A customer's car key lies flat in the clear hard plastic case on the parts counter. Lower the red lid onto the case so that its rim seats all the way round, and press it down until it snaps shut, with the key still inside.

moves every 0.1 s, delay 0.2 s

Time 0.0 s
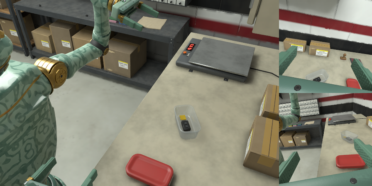C541 R458635340537515592593489464110e390679274 L508598464584527453450503413110e450650512

hold
L500508491501500502500
L501521477503499506500
L502531467504499509500
R499499500 L502534463505499509500
L501535462505499510500
L500536462505500510500
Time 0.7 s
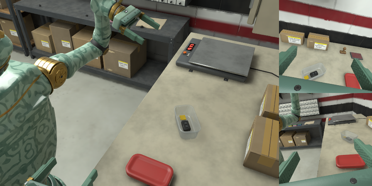C541 R458635340537515592593490464110e390679275 L509608453581537455451502413110e450649512

L500536462505500510500
L500536461505499511500
L499536461505499511500
L498535461505500510500
L498535461505500510500
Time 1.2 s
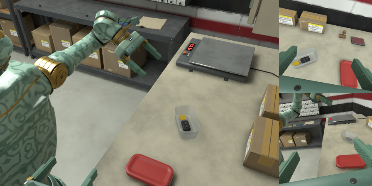C541 R458635340537515592593489464110e390679274 L510627432573556461453501412110e452637512

L498535461505499511500
L497535461505499511500e522455467
L497535461505500511500
L497535461505500511500
L496534461505500510500
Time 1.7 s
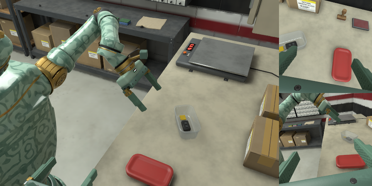C541 R458635340537515592593489464110e390679274 L509647411561573469454501411110e460610500

L496535461504500510500
L496536463504499511500
L496538465505499511500
L496541468505500511500
L496541476504500510500e520516463
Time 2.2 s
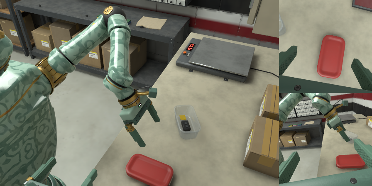C541 R458635340537515592593489464110e390679274 L507667390545587478456500410110e475599474

L496539487504499509500e517521475
L497528495503499507500e511516486
L499512498e504506495
hold
hold
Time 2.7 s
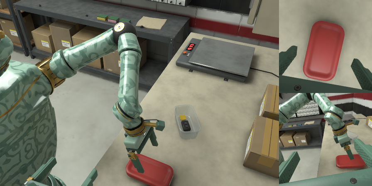C541 R458635340537515592593489464110e390679274 L506686382530594486457500410110e484606456

hold
hold
L501516500500501500500
L503532500
L503537500
R500500500 L502533499499500500500
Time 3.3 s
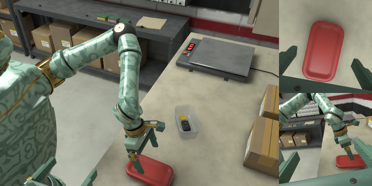C541 R458634340537515592593489464110e390679274 L506689382530594486456500410110e485607455

L501527499
L500519500
L500511500
L500505500
hold
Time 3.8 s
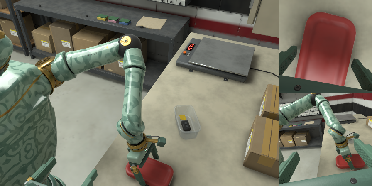C541 R458635340537515592593489464110e390679274 L507705381530594485456500410110e489616451

hold
L499499501500500500460
L499499501500500500460
L500499500500500500460
L500499500500500500490
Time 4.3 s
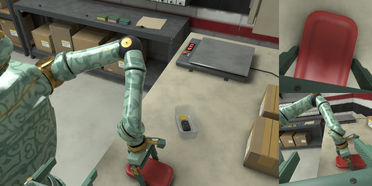C541 R458635340537515592593489464110e390679274 L507707381530594485456500410097e489617451

L500500500500500500490
L499500500500500500490
hold
hold
L500499501
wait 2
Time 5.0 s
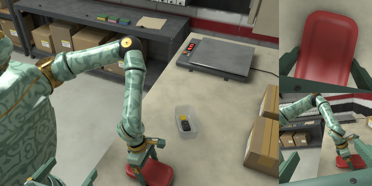C541 R458635340537515592593489464110e390679274 L507707381530594485456500410097e489617450

hold
hold
hold
L499499500
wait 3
L503486505500503500500
L507472510500507500500e493486522
L510464515500511500500e490485531
L513463519500515500500e488487533
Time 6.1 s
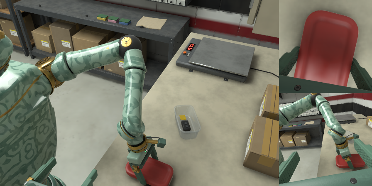C541 R458635340537515592593490464110e390679274 L508704382529594485454500411097e488615452

L517467524501517500500e487491535
L521473528501517500500
L523480531500517500500
L525486534500517500500
L526492535500518500500
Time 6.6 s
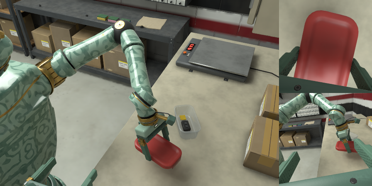C541 R458635340537515592593489464110e390679274 L516687393524594477432500427097e482610470

L526496536500518500500
L526498536501517499500
L526499536501517499500e497512512
L526501536501518499500e499512508
L526502536500518500500e501510503
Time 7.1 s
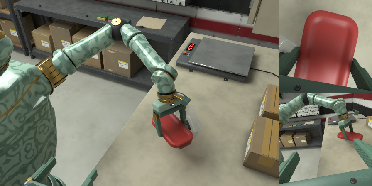C541 R458635340537515592593489464110e390679274 L532682415515594470410500456097e477616485

L526504535500517500500e504510498
L524506534500516499500
L521509529501513499500
L516511521501508499500
L508510511501504499500
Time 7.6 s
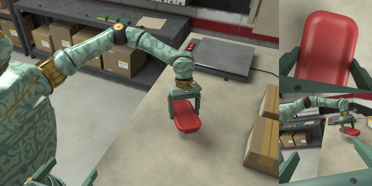C541 R458635340537515592593490464110e390679274 L544685432506594466401500483097e478620484

L502506504
hold
L499500500500500500500
hold
hold
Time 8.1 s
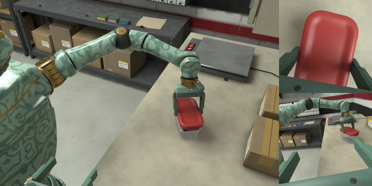C541 R458635340537515592593489464110e390679274 L549689438504594467400501491097e480623482

L499503499e499497498
L498506499e500497498
L498508500e502500498
L499509501e501502499
L500509500499500500500e502502498
L499509500
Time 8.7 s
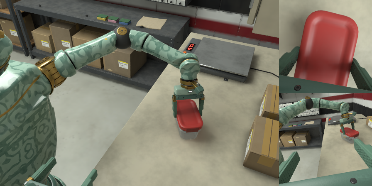C541 R458635340537515592593490464110e390679274 L548691438503594467400500491097e481622481

L499508501
L499508501
L500510500
L501511500e502501498
L500513501
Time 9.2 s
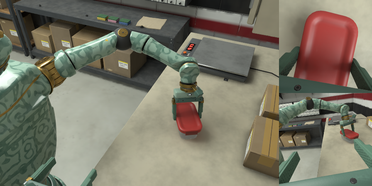C541 R458635340537515592593489464110e390679275 L548695438503594467400500491097e481623480

L500515501
L500516501
hold
hold
L500508502
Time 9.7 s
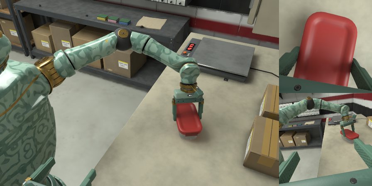C541 R457635340537515592593489464110e390679275 L548696438503594465400500491097e482623479

L500501502
L500498502
L499497502
L499497501
hold
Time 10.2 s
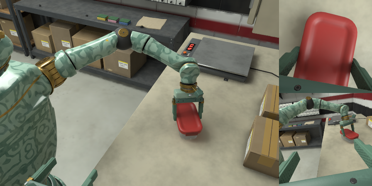C541 R458635340537515592593490464110e390679274 L548696438503594466400500491097e481622480

hold
L499500500499500500500
L499501501497500500500
L500502501496500499500
L500502501496499499500
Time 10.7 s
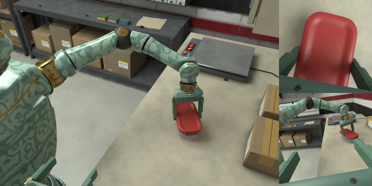C541 R458635340537515592593489464110e390679274 L548695439503594465400500491097e481622480

L499502500497499500500
L499503500498500500500
L500505500
L500506500
L499509500500500500500e502499497
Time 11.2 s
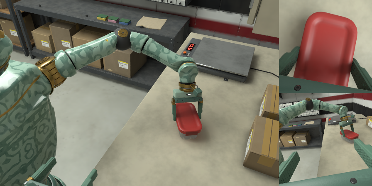C541 R458635340537515592593489464110e390679274 L548697439504591460400501490097e480624482

L499511500
L500511500
hold
hold
hold
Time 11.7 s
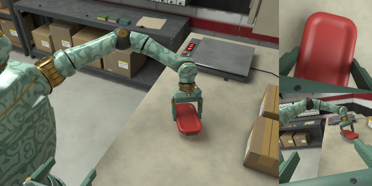C541 R457635340537515592593489464110e390679275 L548697439505591459400501490097e481624482

L499505500
L499500500
L499496500
L499493500
hold
L500497500
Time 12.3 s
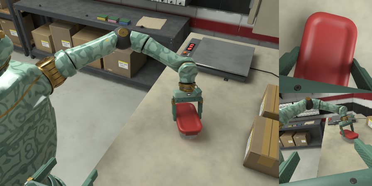C541 R458635340537515592593490464110e390679274 L548696439505591459400501490097e480623482

hold
hold
L499502500
L499505500
L500504500
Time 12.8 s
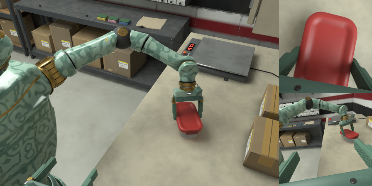C541 R458635340537515592593489464110e390679274 L548695439505591459400501490097e480622482

L500501500500500500513
hold
hold
hold
L499498501
L499488501
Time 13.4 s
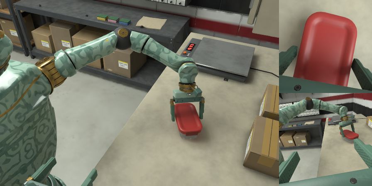C541 R458635340537515592593489464110e390679274 L548697439505591459400501490110e481623482

L499475501
L499465502
L499460505
L499459507
L499459508
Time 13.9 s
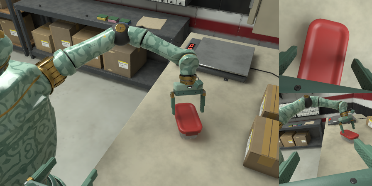C541 R458635340537515592593489464110e390679274 L548685439505591459400501490110e479619483

L498462509
L498468508
L499482505
L500494502
hold
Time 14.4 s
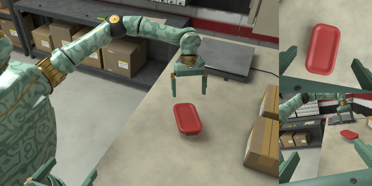C541 R458635340537515592593489464110e390679274 L548666444505591459400501490110e475611484

hold
hold
hold
hold
hold
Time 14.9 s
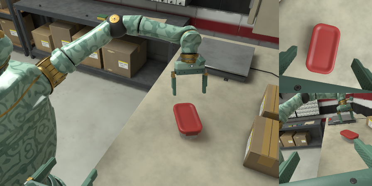C541 R458635340537515592593489464110e390679274 L548666444504591459400501490110e475610484

hold
hold
hold
hold
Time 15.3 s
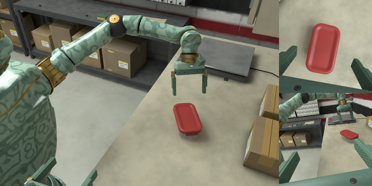C541 R458635340537515592593489464110e390679274 L548666444504591459400500490110e475610484

hold
L499499500
done
